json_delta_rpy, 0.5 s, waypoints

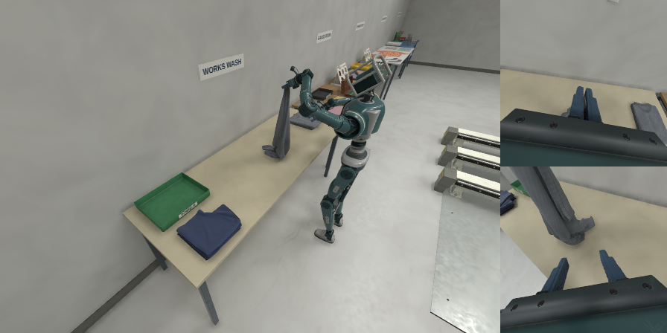R 423 -117 290, 53 56 -63, 73 -69 0, 58. L 567 153 609, 84 -8 -54, -10 -100 0, 4. Base. Camera -185 1534 1110, 48 -61 -62, -80 -61 -2

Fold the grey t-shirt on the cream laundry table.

{"right": {"position": {"x": -12.2, "y": 10.2, "z": -45.3}, "rotation": {"roll": -1.5, "pitch": 1.5, "yaw": 1.8}}, "left": {"position": {"x": -71.0, "y": 1.1, "z": -34.7}, "rotation": {"roll": 1.0, "pitch": 9.0, "yaw": 0.1}, "grip": 0.05}, "base": {"forward": 0.0, "left": 0.1, "turn_left": 0.0}}
